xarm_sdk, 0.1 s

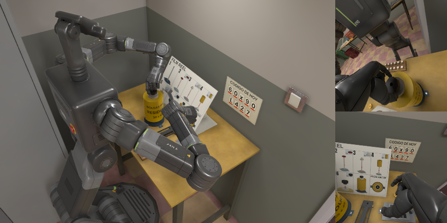R 393 -134 212, 14 47 -87, 95 -31 -1, 44, tips 15 7 125, 15 87 126, 7 43 74, -10 40 66, -21 39 59. L 384 122 222, 0 1 -100, 91 42 0, 29, tips 12 -16 125, 14 -76 125, 6 -45 63, -10 -42 56, -22 -41 51. Base. Camera -235 -826 1097, 45 59 -67, 79 -61 0
right.set_servo_cartesian([393.1, -133.7, 211.9, -179.2, -29.6, 71.7])
right.set_gripper_position(388)
right.move_thumb(15.2, 6.5, 124.5)
right.move_index(15.1, 87.2, 125.7)
right.move_middle(6.6, 43.4, 73.7)
right.move_ring(-9.6, 40.1, 66.0)
right.move_little(-21.0, 39.2, 59.5)
left.set_servo_cartesian([383.8, 122.0, 221.6, 179.9, -0.7, 115.0])
left.set_gripper_position(261)
left.move_thumb(11.5, -16.0, 124.5)
left.move_index(13.7, -76.4, 125.2)
left.move_middle(6.4, -44.6, 62.7)
left.move_ring(-10.5, -42.5, 56.1)
left.move_little(-22.0, -41.5, 51.2)
base.move(0.0, 0.0, 0.0)

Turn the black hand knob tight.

right.set_servo_cartesian([392.8, -132.8, 212.0, -179.2, -29.6, 71.6])
right.set_gripper_position(391)
right.move_thumb(15.2, 6.6, 124.5)
right.move_index(15.1, 87.4, 125.7)
right.move_middle(6.6, 43.4, 73.8)
right.move_ring(-9.7, 40.4, 65.3)
right.move_little(-20.7, 39.2, 59.1)
left.set_servo_cartesian([382.2, 123.3, 221.8, 179.8, -0.7, 142.0])
left.set_gripper_position(348)
left.move_thumb(14.6, -8.1, 124.0)
left.move_index(14.3, -83.9, 125.2)
left.move_middle(6.4, -43.1, 68.2)
left.move_ring(-10.5, -42.0, 59.6)
left.move_little(-21.4, -40.0, 54.2)
base.move(-0.1, 0.0, 0.0)
